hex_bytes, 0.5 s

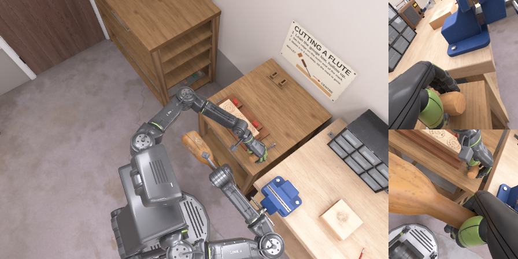R 67 1245 341, -38 92 -4, 74 33 58, 0, tips 13 51 118, 20 40 121, 5 35 117, -11 44 118, -26 45 107. L 279 1381 461, 5 98 -17, -86 13 50, 25, tips -14 -23 118, 22 -59 123, 6 -67 125, -10 -74 122, -25 -69 109. Base. Camera 2278, -2 91 42, 100 2 0

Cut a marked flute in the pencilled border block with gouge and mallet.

800800800800800800FFF8008008008008008008008008008008008008008008008067FC8097FA7F1801E62800800800800800800800800800800800800800800800800800800
